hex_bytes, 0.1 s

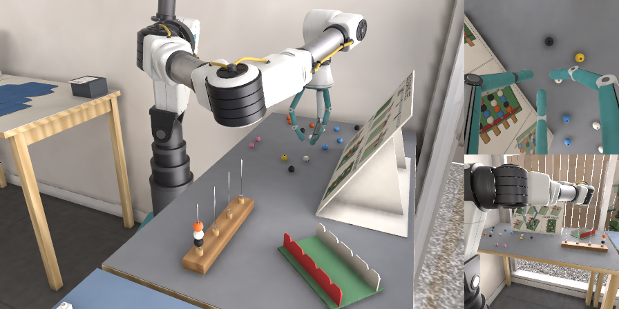R 215 386 929, -1 100 0, -9 0 100, 27, tips 0 -20 199, 17 10 199, -17 10 199. Base. Camera 1283, 0 43 91, 100 0 0

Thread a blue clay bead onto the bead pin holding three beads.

7548F2841800800800D7A800800800800800800800800800800800800
